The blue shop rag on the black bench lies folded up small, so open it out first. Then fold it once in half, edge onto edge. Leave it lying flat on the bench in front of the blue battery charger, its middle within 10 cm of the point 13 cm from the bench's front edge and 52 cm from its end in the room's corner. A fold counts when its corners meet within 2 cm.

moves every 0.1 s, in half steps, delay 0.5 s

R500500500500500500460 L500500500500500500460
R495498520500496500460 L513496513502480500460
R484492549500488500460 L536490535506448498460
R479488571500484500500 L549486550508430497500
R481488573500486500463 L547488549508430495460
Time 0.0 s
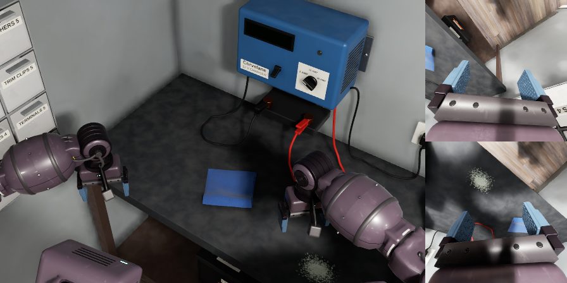C544 R559748435500600499401500484094e606706363 L436751462500600500401500483094e360718423

R481488565502488500500e427352561 L541486543506436494471
R479484571502484500500e417372566 L543484543506432494500
R474488584502480500500 L552484554509422493500
R469488600500478500500 L562482563511412491500
R467486602500478500500 L563482565509408489500
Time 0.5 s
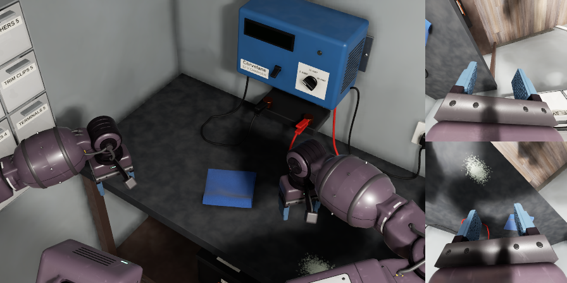C544 R556747445500600499403500476058e602693371 L443750469501600504413502450062e366717425

R467484602502478500500 L562480563509406485500e586490508
R469484600502478500500 L564480563509406483500e590490503
R469484600502478500500e441518572 L562482561509410483500
R467484600502478500500e441528574 L558482560509414483500
R474488588502480500500e449534565 L545488545507434486500
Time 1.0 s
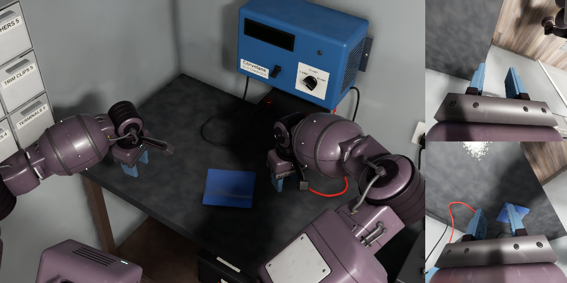C544 R550743465501600499408500461042e581664389 L456746482502599511463511408040e381714429

R475488574502482500500e466542552 L524492524505464492500
R480490557500486500500e491560541
R487494537500492500500e504554526
hold
hold
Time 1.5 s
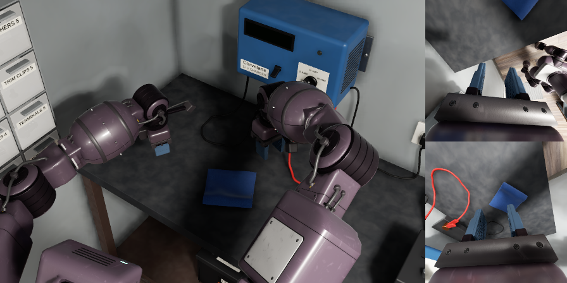C544 R542740490500600500417500445042e563664409 L471741497504598520540517410040e404710429

hold
R500500500
hold
hold
L502500500
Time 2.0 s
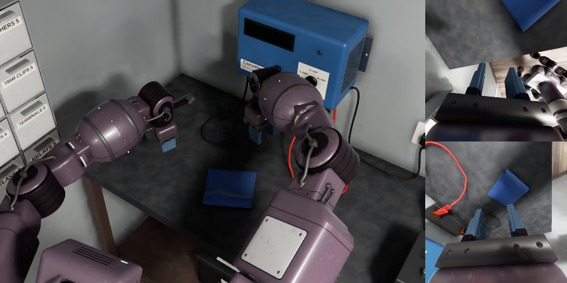C544 R539738501500600500422500438042e559675418 L473741499504597522548518414040e410709428

hold
hold
hold
R498504502 L500506502
R498516504e500512506 L500518502498500500500e496508506
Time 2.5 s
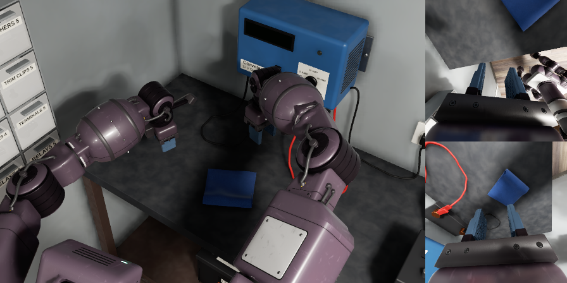C544 R539738501500600500421500438042e559675418 L472741499504597522548518414040e409709428

R500534504498500500500e501524510 L500534502e487520515
R502552504e507534513 L500550504e478536524
R500558506498500500500e511536513 L498558506498500500500e474546528
R500560502498500500500e511540515 L500562502e474550530
R502554500e515538513 L500554500498500500500e474548532
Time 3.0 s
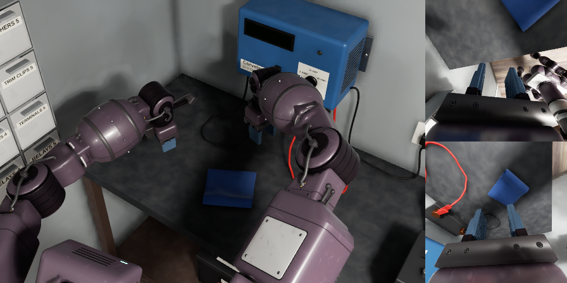C544 R539738501500600500421500438042e559675418 L473741499504597522548518414040e410708428

R500550502e517538511 L502550500e475550534
R500548502e521540512 L500546502e473550536
R500546500498500500500e523544512 L500548502e473552536
R500546500e523544512 L498546502e475550538
R500546500e523546512 L500546500498500500500e475552538
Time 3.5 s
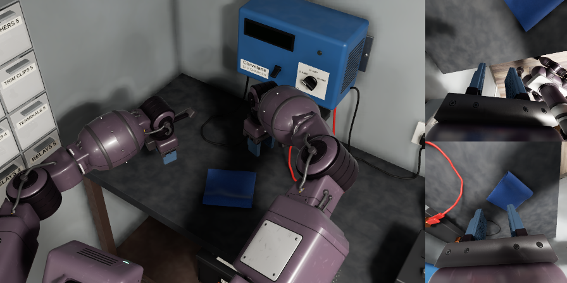C544 R539752502500600498422499438042e561683422 L472755499504598520548516414040e405718434

R500550500e525548510 L500548500e477554538
R500546500e527552508 L500548500e477554538
R500540500e529554508 L500542500e479550539
R502538498e530556506 L500538498e479550539
R500538498e532562504 L500536498502500500500e481550539
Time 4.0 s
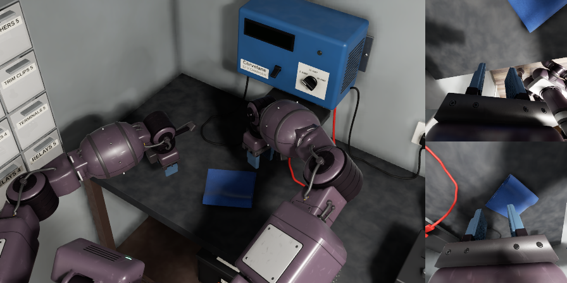C544 R539764502501600497422499438042e566693425 L472767500504598520548515414040e399731443

R500538498502500500500e534566504 L500536500e483550539
R500532498e536572501 L500530498502500500500e485546537
R502520496502500502500e534574498 L500520496502500502500e487540535
R500506496502500502500e528558498 L500506496504500500500e492522527
R500496496502500500500e514528495 L500496498
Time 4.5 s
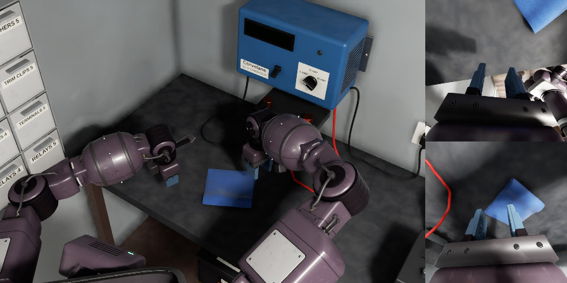C544 R539775502501600498422499438042e573706427 L472779499504598519548515413040e393744453

Re502502496 L500490498502500500500
hold
hold
hold
R490510531500488500500 L495502518497470492500
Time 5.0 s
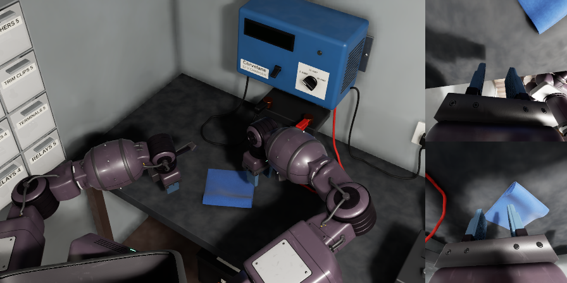C544 R539781502500600499422499438042e581724427 L472784499504598522548517414040e390754462

R482514559502476500500 L490496529497438486500
R472536580500470500500 L485500541495420482500
R476554578500472500500 L485506541493420481500
R484560559500480500500 L489498541493420479500
R490552533 L487494539495420482500
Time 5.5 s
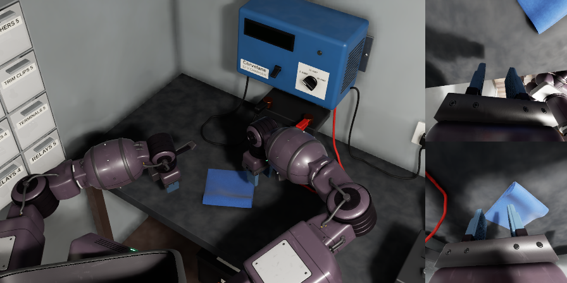C544 R539781501500600500422500438042e582724426 L472783499504598522549517414040e390754462

R495536514 L487496539495420482500
L487500539495420482500
L487500539493420481500
R500500500 L487498539493420483500
L489498539493420483500
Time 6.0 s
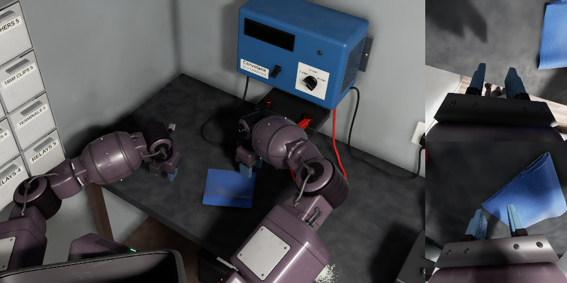C544 R534790518500600500437500423042e567718440 L469782509505598520593502464040e391755462

L489498537493424483500
L492500525495450490500
L495500510498480496500
L500500500
hold
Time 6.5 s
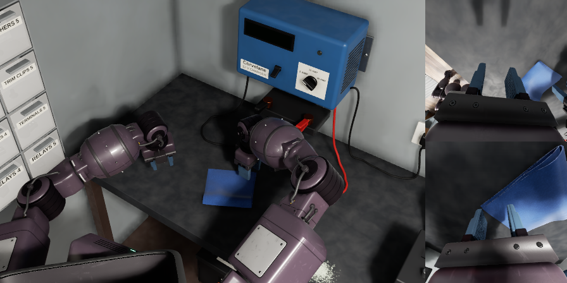C544 R534793519500600500437500423042e564719443 L466781519507598519594487532040e393756462

hold
R502514500
R506524498
R506534498
R506534498
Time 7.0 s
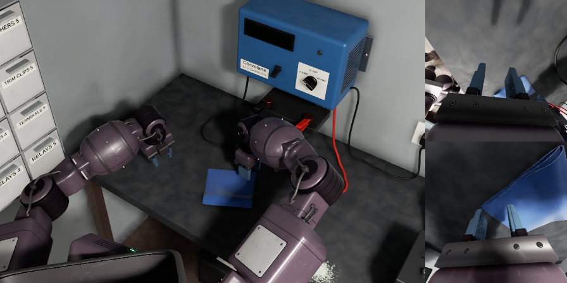C544 R534793519500600500437500423042e564719443 L465781523508598519579483558040e395756462

R502532500
R502526500
R502524500
hold
hold
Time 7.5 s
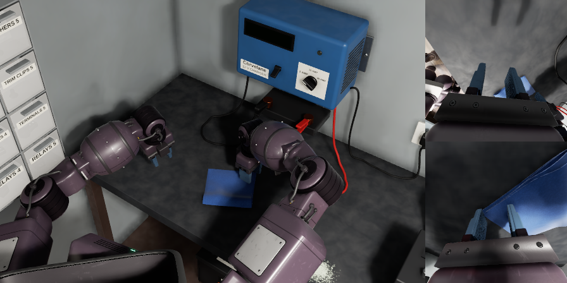C544 R535798519500600500437500423042e564720444 L465781523507598519580483558040e395756462

hold
hold
R502516498502500498490
R500508498502500498490
R498508494502500498490
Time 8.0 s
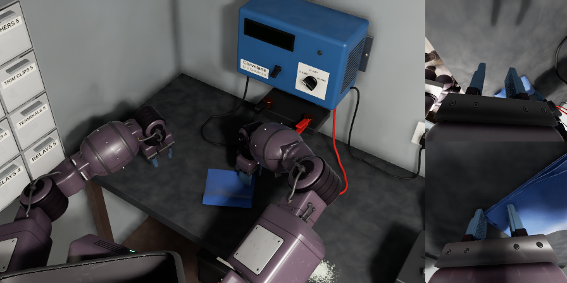C544 R535800519499600499437499423042e563721445 L465781522508598519580483558040e395756461

R495508492
R493508487
R493508489
R493508489
R495508490500500498490
R495508490500500500490
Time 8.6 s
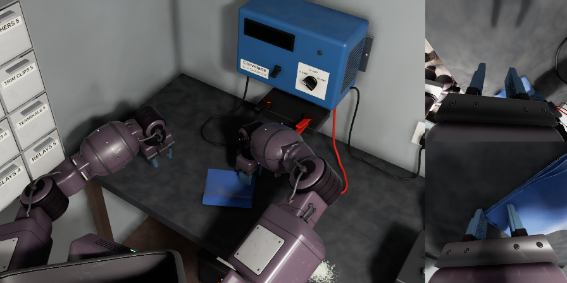C544 R534800518499600499437499422042e564721444 L465782523507598518580483558040e395756462

R497508492500500500490
R498508494500500500490
R500506498500500498494
R502506500500500498494
R502506500
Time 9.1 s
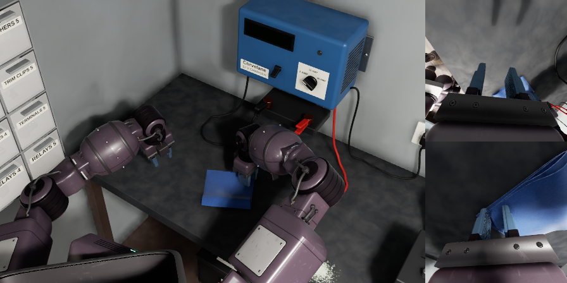C544 R532800516500600500437500422022e565720443 L465781523507598519580483558040e395756462

hold
hold
R489506489
R475506480
R466506471
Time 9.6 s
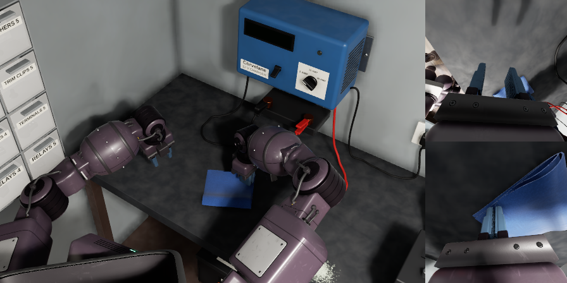C544 R531800515500600500437500422003e565720442 L465781523507598519580483558040e395756462

R464508471
R462508469
R462504471
R468484476
R475460482
R471440480
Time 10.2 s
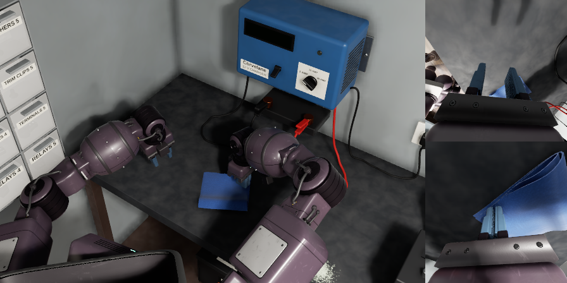C544 R527800512500600500437500422003e565719442 L465781523507598519580483558040e395756462

R464436473
R450448464
R443468460500502500500
R435492455498508502500
R433510453498516502500e479488511
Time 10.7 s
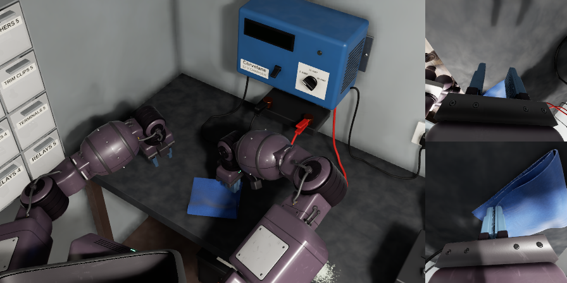C544 R519796506500600500437500422003e566717440 L465781523507598518580483558040e395756462

R437528455500522500500
R443540460500526500500
R452544466500526500500
R464538475498522502532e479502519
R479524484500514502500e491510513
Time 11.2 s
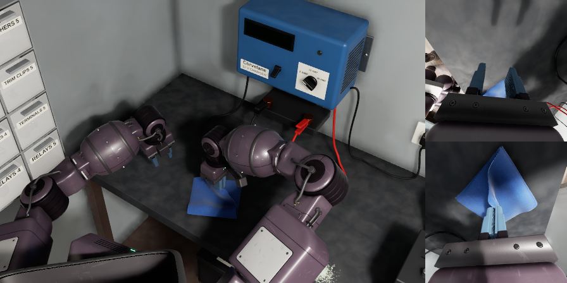C544 R507785497500600500436500424003e564712438 L465781523507598519580483558040e395756462

R492512493
R500506500500500500500
hold
hold
R500500500
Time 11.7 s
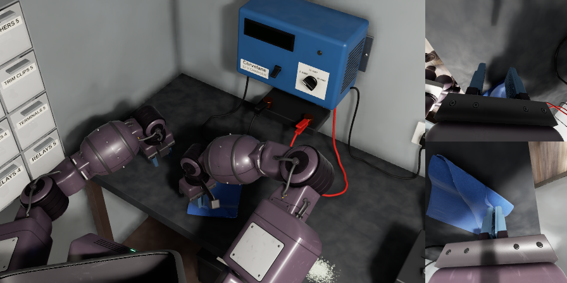C544 R493794488500600500421500438003e557709442 L465781523507598519580483558040e395756461

hold
hold
hold
R502472502 L509498485498500500500
R508446507 L518494469496500498500
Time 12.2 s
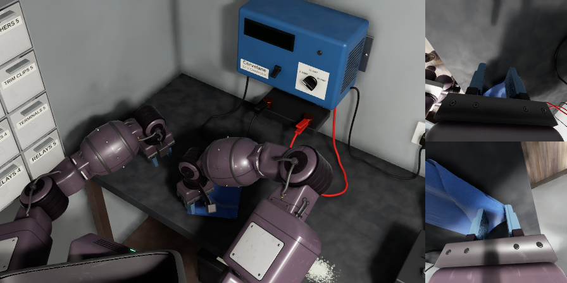C544 R492795487500600500420500440035e557711443 L465781523507598519580483558040e395756462

R526430522 L525490458496500498500
R549438538 L525492458496500498500
R568460557 L525498460494500500500
R579482566 L525498460494500500500
R583502568 L525496460496500498500
R581514566 L525496458496502498500
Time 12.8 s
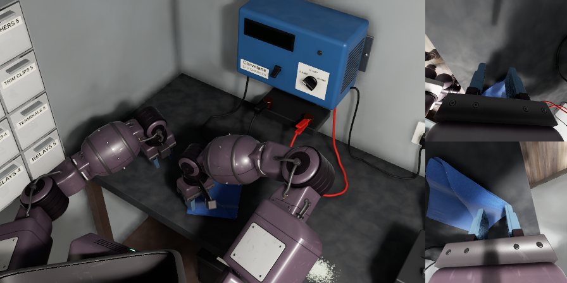C544 R493790488500600500420500440035e558710442 L467781520508598517580483558040e395756462

R574534561 L523500460496502498500e508514499
R562550553 L523500460496500498500e510516499
R540560533 L525502460496500498500e508514501
R519556515 L525504458e508510501
R504536504 L525508460498500498500e506510498
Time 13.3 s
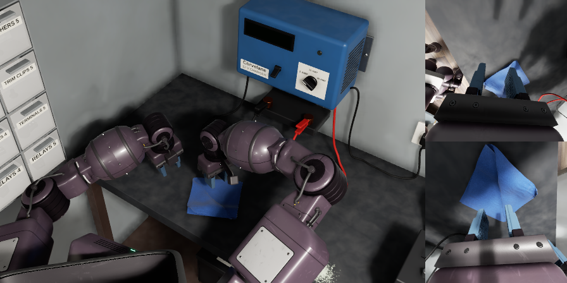C544 R509781501499600500420499440035e565712438 L473779510509599514579484559040e396757461

L523508460498500498500e502500498
L523510460498500498500e498492500
L523516462498500498500e498498500
L521522465500500496500
L521524465500500496500
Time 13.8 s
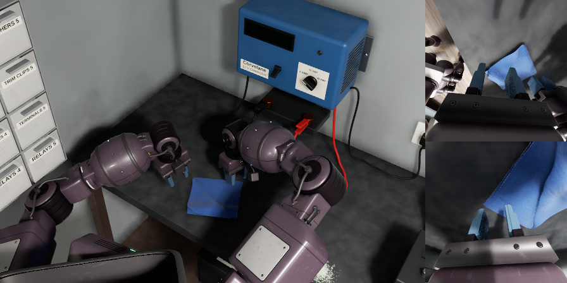C544 R523793511500600500420499440035e565717441 L479779499511599511579484559040e398760461

L518524467502500496500
L518526471
L511518483500500498500
hold
hold
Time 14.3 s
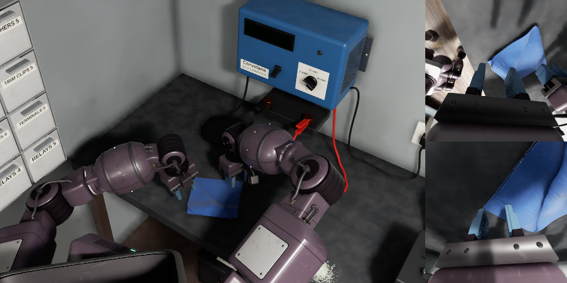C544 R523795511500600500420500440035e564717442 L485783489514599510579483559040e398760461

hold
hold
R498510498500496500500 L498506502509500487500
R498520498500490500500 L498512502520500475500
R498526498500490500500 L496518504524498470500
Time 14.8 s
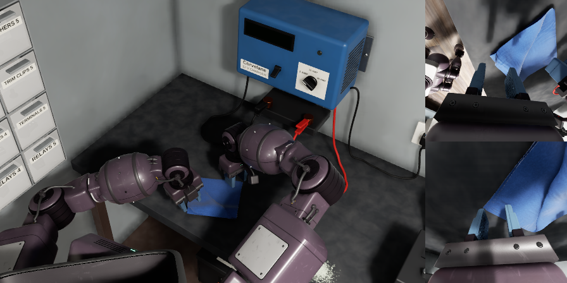C544 R523795511500600500420500440035e564717442 L488787484516598511579481559040e399764461

R498524500500494500500 L501520508524498470500
R500522500 L507528511520500473500
R498518500500498500492 L513534513516500479490
L513528511
R500510498500500500490 L511518509502500496476
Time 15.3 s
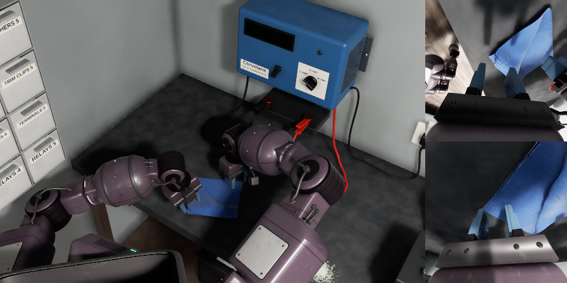C544 R522796511500600500422500438035e564718442 L488788484524596517577471557040e394767461

R496510496 L508508507
R494510494 L506508506500500500472
R494510494502500498490 L508506507
R494510494500500498490 L508506507
R493510491500500500492 L506506506
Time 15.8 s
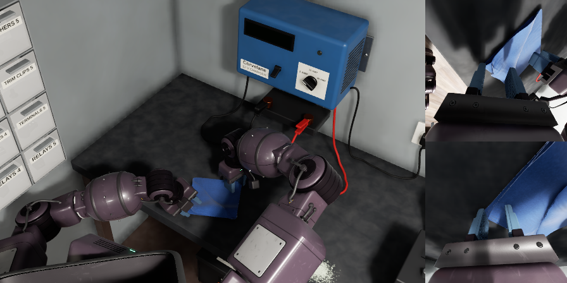C544 R522800511499600500424500435034e563719443 L490795486541586531568448552040e387777459

R493510491500500500493 L506504504
R495510492
R494510494 L502496502
R496508494 L500496502
R498506496500500500495 L500494502
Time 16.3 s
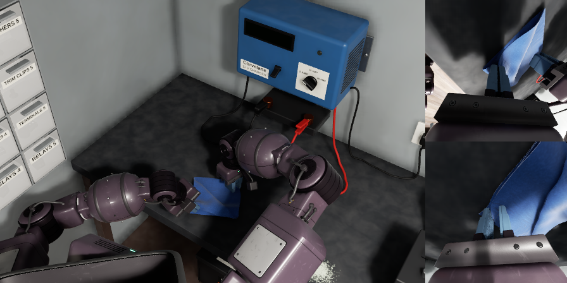C544 R520800510500600500424500435015e563718443 L491797487542585531568448552002e389778459

R500506498
hold
hold
R512486495 L497482514497520516500
R523466490500502500500 L492462525498540530500
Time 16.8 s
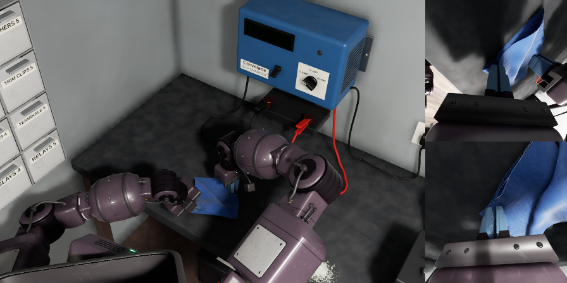C544 R519800508500600500424500435006e563718443 L492797488542585531568448552002e389778459

R531448488 L490446533508550533500
R529446486 L488450529516550523500
R525446490 L485454535519550519500
R527450492498502498500 L489454537519550519500
R529446492 L491450535517552521500
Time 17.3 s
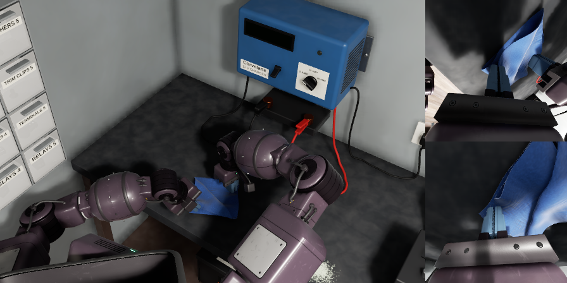C544 R519799508500600500424500435002e564718442 L492796488540587529572451549002e390776460

R529444490502502498500 L492448533517552521500
R527444492 L493448536515554521500
R527446494 L497450538517554519500
R527442494502502498500 L497448540519554517500
R527440494504502496500 L499448540521552516500
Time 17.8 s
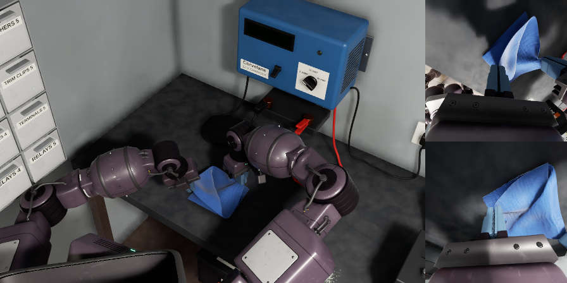C544 R526786505500600500423500436002e572718434 L489783497531592524594467508002e394760462

R526442496504502496500 L501446540523552516500
R526444500504500496500 L505446540525552514500
R526444502504502496500 L505446540527550512500
R524442502504502496500 L509446541529550510500
R524442502506502496500 L511446541531548510500
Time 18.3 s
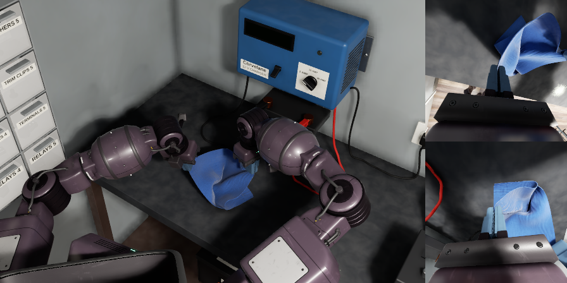C544 R533772503501600502423502437002e578719428 L487770507526593525591485461002e399748461

R524444502506500494500 L513446543535546511500
R524444504506500494500 L515448543537544509500
R522444508506500494500 L517448543541542509500
R519444509508502495500 L519448541544540507500
R519446509511502493500 L521448542546538507500e507478492
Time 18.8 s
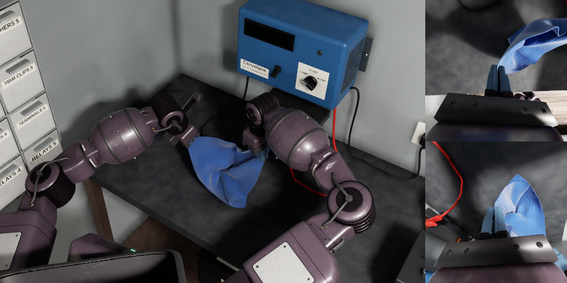C544 R540757502504600506422507438002e580720425 L489756517527590533566508425002e404739459

R519448509511502493500e496494502 L523450542548534505500e505474492
R517450509509502493500 L523450542550530504500
R517452511509502493500 L525450542552528504500
R515450513511500493500 L525454542552524504500
R517452513511500493500 L527454540554520504500e512488495
